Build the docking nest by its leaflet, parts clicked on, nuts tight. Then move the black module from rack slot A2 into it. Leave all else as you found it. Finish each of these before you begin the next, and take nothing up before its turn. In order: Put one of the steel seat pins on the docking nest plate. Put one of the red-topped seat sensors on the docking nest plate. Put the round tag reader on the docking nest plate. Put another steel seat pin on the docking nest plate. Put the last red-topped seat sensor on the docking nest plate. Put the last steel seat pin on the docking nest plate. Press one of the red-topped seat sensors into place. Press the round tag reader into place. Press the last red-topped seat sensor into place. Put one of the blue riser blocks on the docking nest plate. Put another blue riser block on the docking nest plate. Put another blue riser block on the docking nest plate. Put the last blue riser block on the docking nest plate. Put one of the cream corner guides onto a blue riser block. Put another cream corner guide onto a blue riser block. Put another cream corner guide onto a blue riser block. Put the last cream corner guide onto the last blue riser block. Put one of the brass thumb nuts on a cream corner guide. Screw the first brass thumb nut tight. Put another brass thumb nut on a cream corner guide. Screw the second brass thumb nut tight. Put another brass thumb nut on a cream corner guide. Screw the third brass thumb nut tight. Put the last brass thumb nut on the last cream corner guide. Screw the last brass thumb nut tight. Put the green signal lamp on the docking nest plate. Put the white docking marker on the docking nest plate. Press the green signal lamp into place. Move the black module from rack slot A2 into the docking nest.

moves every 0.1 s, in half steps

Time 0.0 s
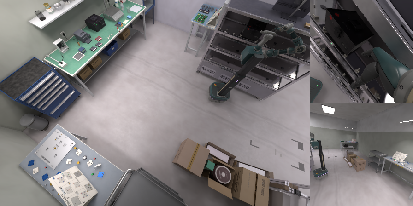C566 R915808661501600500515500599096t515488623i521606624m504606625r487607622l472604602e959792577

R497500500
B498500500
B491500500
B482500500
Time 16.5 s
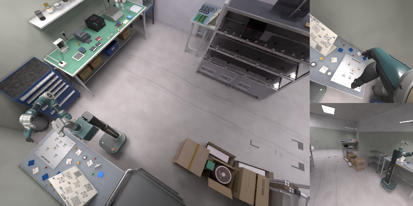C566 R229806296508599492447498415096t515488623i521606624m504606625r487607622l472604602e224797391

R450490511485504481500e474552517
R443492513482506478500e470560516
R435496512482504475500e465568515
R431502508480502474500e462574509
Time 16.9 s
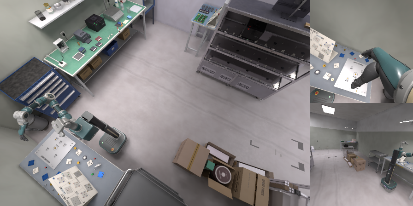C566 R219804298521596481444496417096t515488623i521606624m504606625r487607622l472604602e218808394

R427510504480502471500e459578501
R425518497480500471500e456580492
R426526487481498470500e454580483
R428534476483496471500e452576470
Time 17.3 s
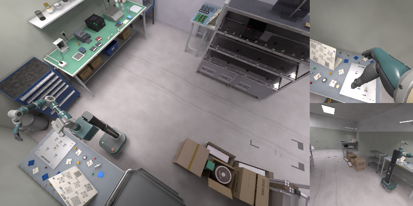C566 R202808297543584467444496417096t515488623i521606624m504606625r487607622l472604602e210823392

R433540464486494471500e450578460
R441544449489490474500e449570449
R451548435492488476500e450556439
R460550421495486479500e455548430
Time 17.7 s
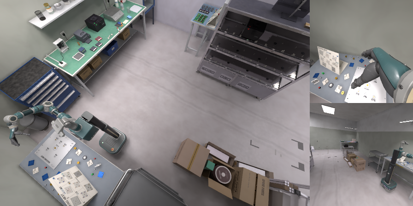C566 R190817286560571464449499414096t515488623i521606624m504606625r487607622l472604602e199837382

R474548409496484483500
R489546399499482486500
R504542391501480493500
R519534386501478499500e472504402
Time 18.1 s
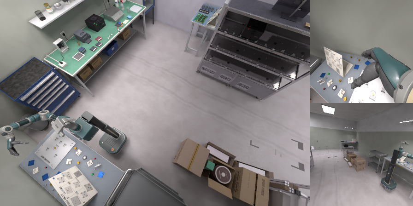C566 R188825268570566471460503408096t515488623i521606624m504606625r487607622l472604602e190848360

R535526383502476507500
R546516386501476514500
R558514385500476518500
R559510392501478523500
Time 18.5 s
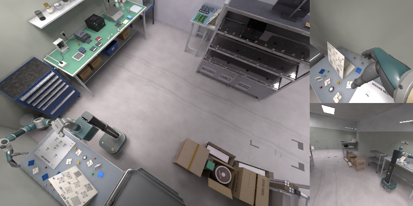C566 R197830242568572486478501402096t515488623i521606624m504606625r487607622l472604602e187847337

R561504405500478527500
R559500416502480528500
R553498429500484530500
R545496438502486528500
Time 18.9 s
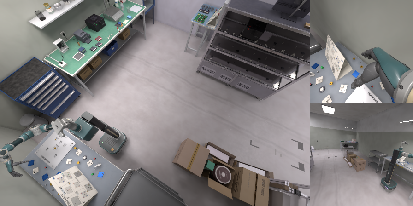C566 R207831226553584495492500400096t515488623i521606624m504606625r487607622l472604602e189843317

R538496448500488527500e509414487
R533494457500490524500e517316544
R522494469498494523500e519338544
R513494474500496521500e526382516
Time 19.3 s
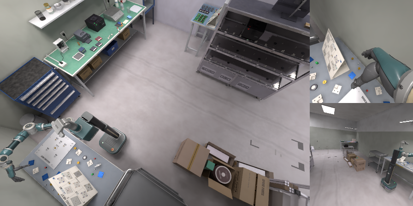C566 R212830218540591500500500400096t515488623i521606624m504606625r487607622l472604602e192823316

R507492477498500517500e521430500
R508496485499500510500e511474494
R505500494
hold
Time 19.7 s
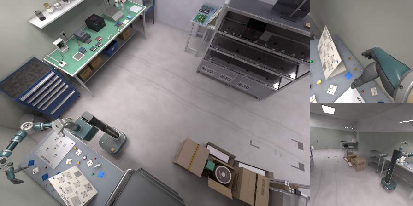C566 R213830215535594500500500400096t515488623i521606624m504606625r487607622l472604602e195814315

hold
hold
hold
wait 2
R506498503
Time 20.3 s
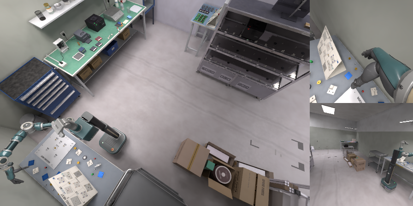C566 R213830215535594500500500400096t515488623i521606624m504606625r487607622l472604602e195814316

hold
R506498503
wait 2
R504498501
hold
Ri501500500m501500500r500484501l500495502
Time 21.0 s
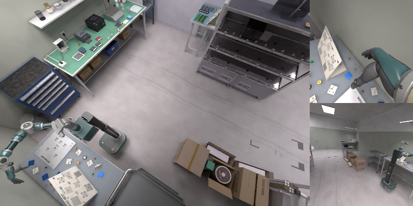C566 R213830215535594500500500400096t515488623i521606624m504606625r487606622l472604602e195814316

Ri502500500r500456492l502471507
Ri502500500m502500500r502438465l506442491
Rr503453448l507442463
Rr502479458l505468455
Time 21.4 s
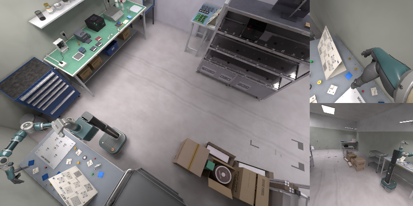C566 R213830215535594500500500400096t515488623i523606624m506606625r490540579l479539582e195814316

Rl501493470
Rl500500490
Rr500500498l501500498
Rr500500498l501500498 B501499506
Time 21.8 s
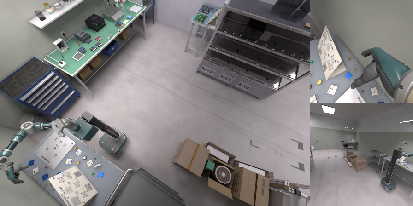C566 R213830215535594500500500400096t515488623i523606624m506606625r490539569l479538563e195814316

B502498518
Rr500500498l500500498 B505496534
Rl500500498 B507495548
Rr500501499 B509494560
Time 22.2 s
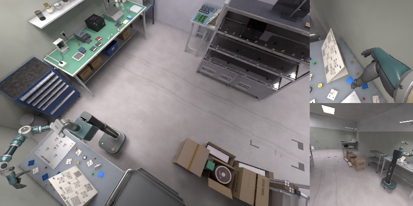C566 R223830204535594503510500400096t515488623i523606624m506606625r490539567l479539561e195814305

Rr500501499 B511493570
B512492576
B512491578
B511492577
